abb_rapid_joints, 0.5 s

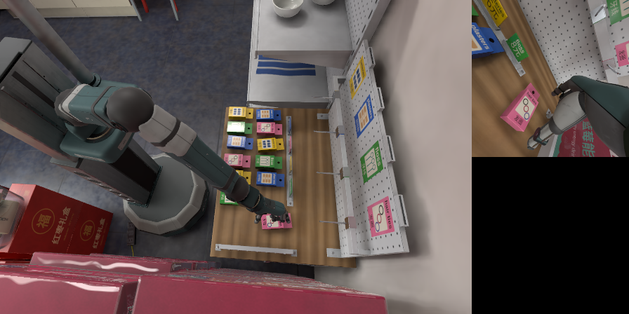R joints 13 56 88 -7 -33, 711 -159 87, 9 -35 -93, 98 21 1, 68, tips 15 -9 124, 15 103 125, 6 44 74. Torso joints 650. Base. Camera 679 -317 981, -16 38 -91, 97 22 -7
MoveAbsJ [13.3,56.1,88.4,-7.1,-32.6], vmax, fine, tool0;
g_MoveTo 67.7;
Set_thumb [15.2,-9.4,123.9];
Set_index [15.3,102.6,124.6];
Set_middle [5.7,43.9,74.1];
Set_torso [650.1];
Set_base [0.0,0.0,0.0];

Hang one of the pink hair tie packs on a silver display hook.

MoveAbsJ [13.0,60.0,87.1,-11.5,-37.6], vmax, fine, tool0;
Set_thumb [15.3,-9.4,123.9];
Set_index [15.3,102.7,124.5];
Set_middle [5.7,43.9,74.2];
